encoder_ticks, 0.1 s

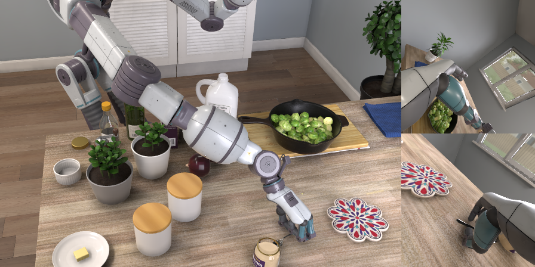R joints 101 27 -111 46 58 -35 68, 1011 -327 1, 9 0 -100, 94 -33 8, 10, tips 24 37 133, 26 80 136, 9 55 93. L joints 37 45 17 129 69 -59 85, 652 306 509, 40 -90 -16, -91 -41 6, 119, tips 21 13 152, 30 -130 154, 6 -130 154. Torso joints 473. Camera 1230 -1249 1067, -42 68 -61, 84 54 2
3200,2360,781,2577,2705,1655,2827,10,24,37,133,26,80,136,9,55,93,2472,2558,2246,3512,2831,1372,3015,119,21,13,152,30,-130,154,6,-130,154,473

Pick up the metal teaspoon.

3192,2353,784,2562,2709,1660,2820,10,24,37,133,26,80,135,9,55,93,2473,2558,2245,3510,2831,1373,3015,119,21,13,152,30,-130,154,6,-130,154,473
